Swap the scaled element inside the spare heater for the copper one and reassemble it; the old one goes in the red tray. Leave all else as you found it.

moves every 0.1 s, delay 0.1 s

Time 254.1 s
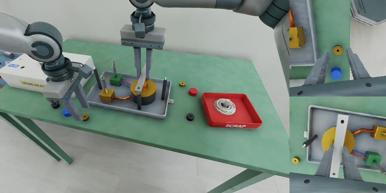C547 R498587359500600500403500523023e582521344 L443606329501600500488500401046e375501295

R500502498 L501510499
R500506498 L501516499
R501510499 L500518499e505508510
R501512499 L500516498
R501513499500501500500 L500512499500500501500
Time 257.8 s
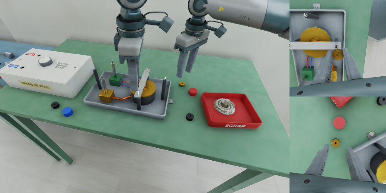C547 R542599376499600500423499436046e615536333 L492583341499600499492499400026e417487309

hold
R499506499501497500500 L499504499
hold
hold
hold
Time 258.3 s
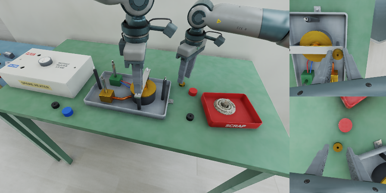C547 R543606376500600500430500429046e616540333 L494586341500600500492500400026e420489311

hold
hold
R498498499
L498499498
R498498499
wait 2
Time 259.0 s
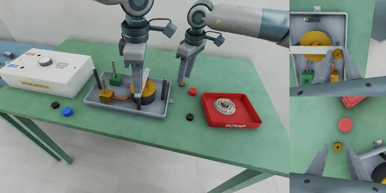C547 R543606377500600500430500429046e616540333 L494586341500600500492500400026e420489311

L499499499
hold
R499500499
R499504499 L499501499
R499510499500499500500 L499502499
R499515499 L499506499
R499518499 L499509499
R499516499 L499511499
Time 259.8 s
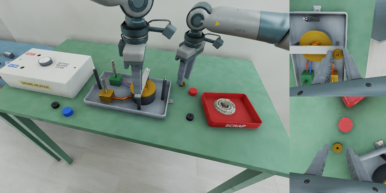C547 R543608377500600500430500428046e616542333 L494587341500600500492500400026e420489311

R499513499 L499512499
R499508499 L499509499501500500500
hold
L499501499
hold
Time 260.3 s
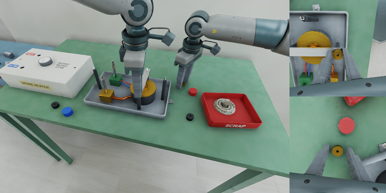C547 R543614377500600500430500428046e616545334 L494591341500600500492500400026e420491313

R499499499500500500460
R499499499500500500460
R499499499500500500472
hold
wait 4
L499501499500525500500e496510506
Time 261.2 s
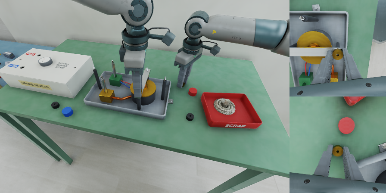C547 R543614377500600500430500428026e616545334 L494591341500600500492500400026e420491313

L499501499500550500500
L499501499500569500500
L499501499500576500500e485532517
L499501499500579500500
R500499499 L499501499500580499500e488531514
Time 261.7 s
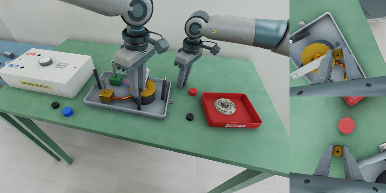C547 R543614377500600500430500428026e616545334 L494591341500600500434500425026e416497316

L499501499500579499500
L499501499500579500500
L499501499500579500500e492529512
L499501499500579500500
L499501499500579500500e495526510
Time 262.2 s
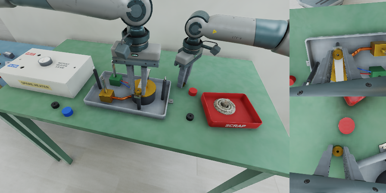C547 R543614377500600500430500428026e616545334 L494591341500600500404500526026e412509321

L499501499500578500500
L499501499500576500500e497524508
L499501499500576500500
L499501499500576500500e498523507
L499501499500576500500
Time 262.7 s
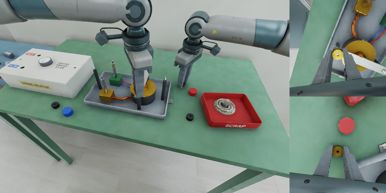C547 R543614377499600500430500428026e616545334 L494591341500600500479500598026e410518325

L499501499500576500500e499521506
L499501499500575500500
L499501499500576500500
L499501499500576500500e501519505
L499501499500576500500
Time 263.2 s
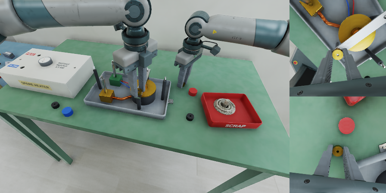C547 R543614377499600500430500428026e616545334 L494591341500600500576500565026e410526327

L499501499500576500500
L499501499500575500500e502517504
L499502499500575500500
L499502499500576500500
L499502499500576500500e501515503
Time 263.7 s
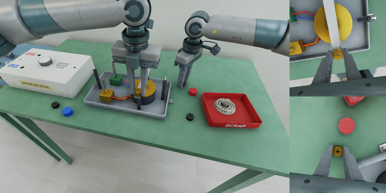C547 R543614377500600500430500428026e616545334 L494591341500600500594500465026e410533328

L499502499500569500500
L499502499500547500500
L499501499500525500500
hold
hold
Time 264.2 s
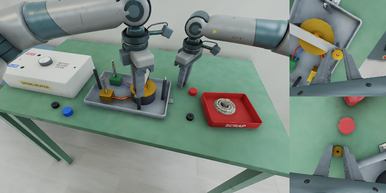C547 R543614377500600500430500428026e616545334 L494591341500600500538500407026e411537329

hold
L499502499500500500512
hold
L499501499
hold
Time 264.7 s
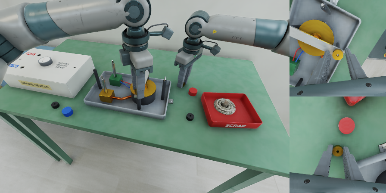C547 R543614377499600500430500428026e616545334 L494591341500600500536500407038e411537329

hold
L499498499501483500500e499484497
L499498499501460500500e498475495
L499497499500440500500
L499498498500430500500e499479495
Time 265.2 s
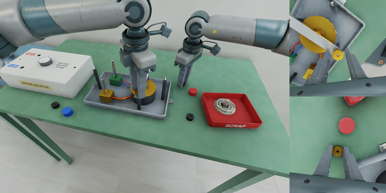C547 R543614376500600500430500428026e616545333 L494591341500600500558500418038e410533328

L499498499500426500500
L499499499500425500500
L499499499500426500500e500485496
L499499499500428500500e500491498
L499499499500429500500
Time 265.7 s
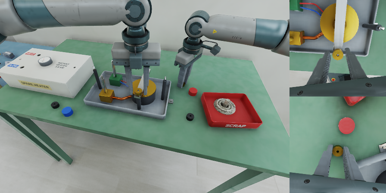C547 R543614376500600500430500428026e616545333 L493591341500600500600500509038e410525327

L499499499500429500500
L499499499501427500500e501486496
L499499498500426500500
L500499498500425500500e503481494
L500499499500425500500
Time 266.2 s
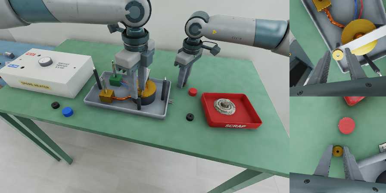C547 R543614377500600500430500428026e616545334 L493591341500600500543500590038e410520325

L499499499500425500500e504479493
L499499499500424500500
L499499499500423500500e505477492
L499499499500422500500
L499498499500422500500
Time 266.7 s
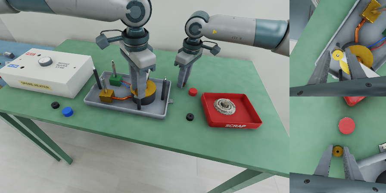C547 R543614377500600500430500428026e616545333 L493591341500600500441500580038e411511322

L499499499500422500500e508476490
L499499499500421500500
L500499499500421500500e512472488
L500499499500421500500
L499499499501421500500e515471486
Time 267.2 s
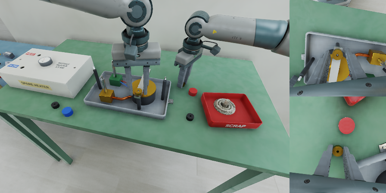C547 R543614377500600500430500428026e616545334 L494591341500600500402500481038e415500318

L499499499501421500500
L499499499500422500500e520471483
L500499499500423499500e524469481
L499499499500442500500
L499498499501466500500e514483489
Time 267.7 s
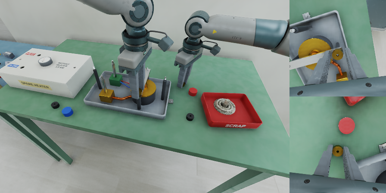C547 R543614377500600500430500428026e616545334 L494591341500600500473500404038e423487311

hold
hold
hold
hold
L499499499500500500462
hold
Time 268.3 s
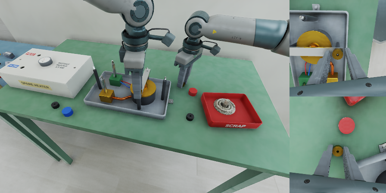C547 R543614377500600500430500428026e616545334 L493591341500600500492500400038e426483308

hold
hold
L499499499500509500500
L500499499500532500500
L500500499500556500500e482525517
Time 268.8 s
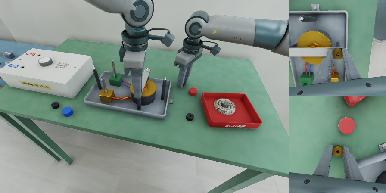C547 R543614377499600500430500428026e616545334 L493591341500600500487500401025e426483308

L500500499500571499500
L500500499499577499500e479533520
L499500498499578499500
L499500498499578500500
L499500498500578500500e486533516
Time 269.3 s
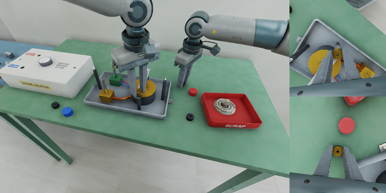C547 R543614376499600500430500428026e616545333 L493591341500600500410500457025e418494314

L499500498500579500500
L499500498500579500500e490530513
L499500498500579500500
L499500498500579500500e493528512
L498500498500578500500
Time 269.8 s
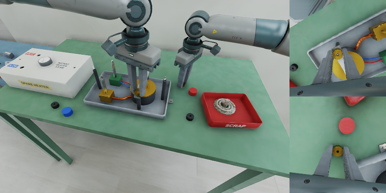C547 R543614376499600500430500428026e616545333 L494591341500600500422500563025e413506320

L498500498500577500500
L498500498500576500500e496525509
L498500499500575500500
L498500499500575501500
L498500499500575501500e499521507
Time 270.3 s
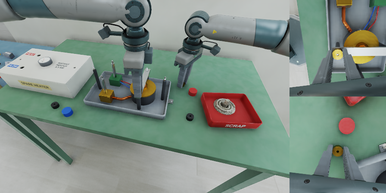C547 R543614376500600500430500428026e616545333 L494591341500600500520500598025e410516324

L498500499500575500500
L498500499500575500500e501519506
L498500499500575500500
L498500500500575500500
L498500500500575500500e500519505
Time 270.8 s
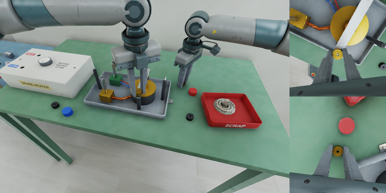C547 R543614377499600500430500428026e616545334 L494591341500600500596500529025e410524326

L499500500500575500500
L499500500501575500500e501516504
L499500500500575500500
L499500500500575500500e500514503
L499500499500560500500
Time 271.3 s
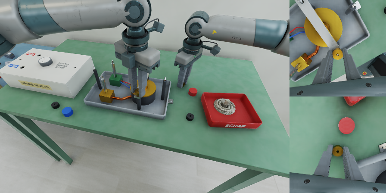C547 R543614377500600500430500428026e616545334 L493591341500600500571500430025e410531328

L499500499500537500500
hold
hold
hold
hold
